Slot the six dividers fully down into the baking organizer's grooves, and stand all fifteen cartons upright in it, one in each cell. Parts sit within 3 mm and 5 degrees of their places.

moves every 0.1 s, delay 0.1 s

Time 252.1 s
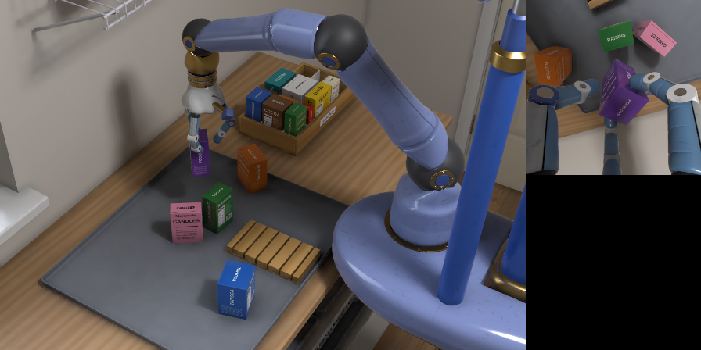C540 R475768587500600498401500483044t500473644i529513646m471513645e538680543

R520493551500484500500e500503525
R520493551501484500500e499505524
R520492551501484500500e500506526
R520493552501484500500
R520493552500484500500
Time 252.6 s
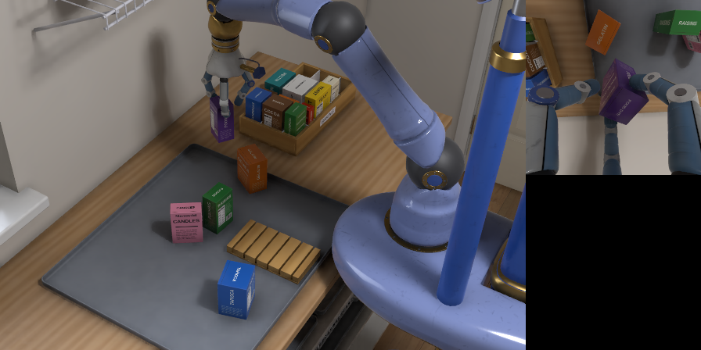C540 R486764615501600498411500454044t500473644i529513646m471513645e539682557

R520493551500484500500
R520494551501484501500
R521496551501484501500
R521499551501484500500
R518505549500485500500
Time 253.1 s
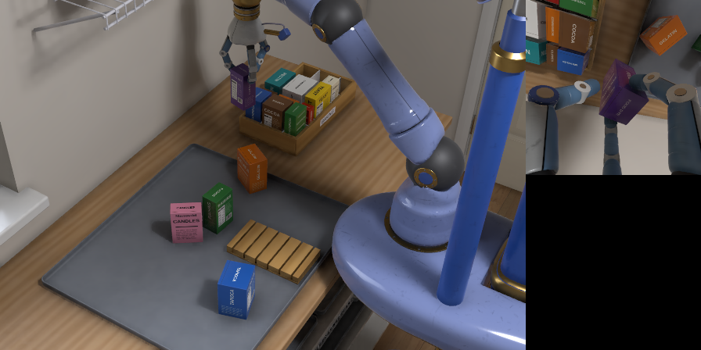C540 R497761643501600497429499429044t500473644i529513646m471513645e540689577

R516510543500487500500
R511514529501491501500e501518521
R506515514501495501500e498510508
R502509504
R501503502
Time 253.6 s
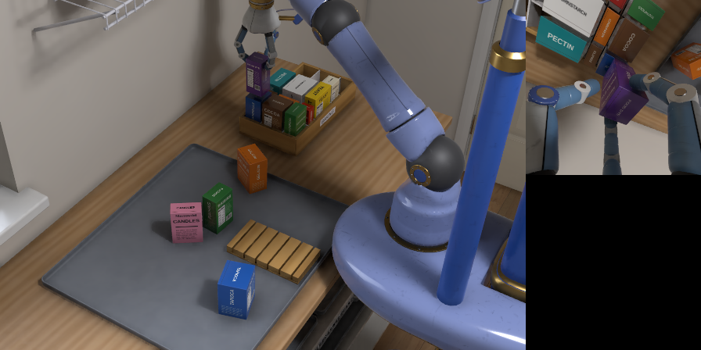C540 R504766662501600497445498417044t500473644i529513646m471513645e541700592

hold
hold
R499499499
B500497500
B500489500
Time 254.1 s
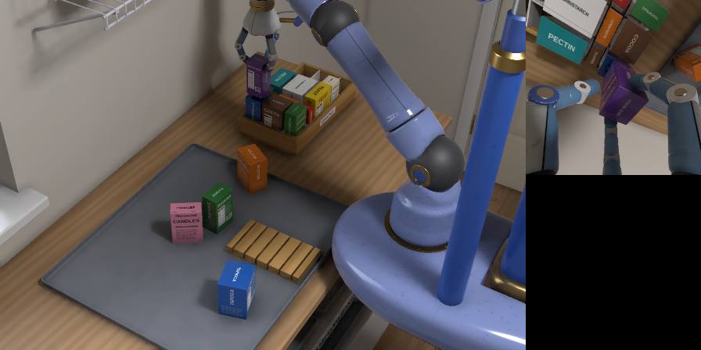C540 R505768663501600497445498416044t500473644i529513646m471513645e541700592

B500478500
B500468500
B500459500
B500454500
B500451500
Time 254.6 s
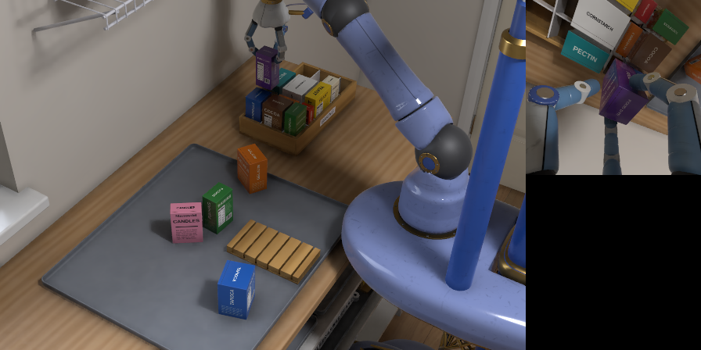C540 R512768674501600498445499416044t500473644i529513646m471513645e549700603

B500451500
B500454500
B500460500
B500469500
B500480500
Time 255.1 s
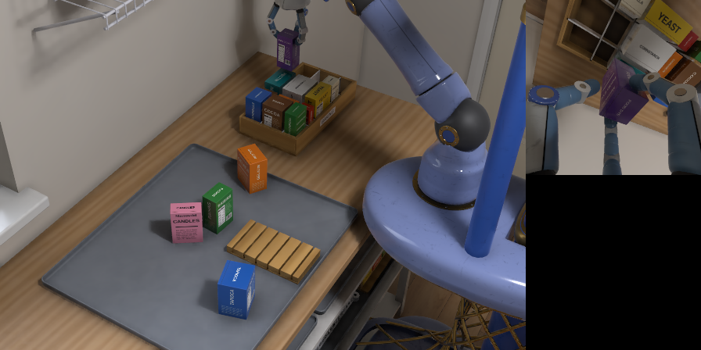C540 R524768694501600497445498416044t500473644i529513646m471513645e562700624

hold
hold
hold
hold
hold
